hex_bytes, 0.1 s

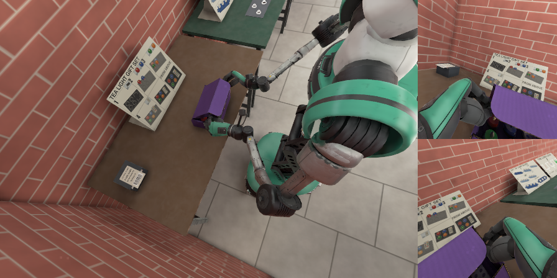R -48 851 656, -87 48 -14, -23 -13 96, 0, tips 19 39 124, 22 56 127, 4 51 124, -12 50 121, -28 49 109. L -118 845 456, -43 49 76, 90 31 31, 0, tips 14 -37 123, 21 -47 124, 4 -49 125, -13 -50 121, -27 -53 109. Base. Camera 1784, -13 92 37, 99 14 0

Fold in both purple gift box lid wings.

800800800800800800FFF8008008008008008008008008008008008008008008007F17F37F2800800800FFF800800800800800800800800800800800800800800800800800800
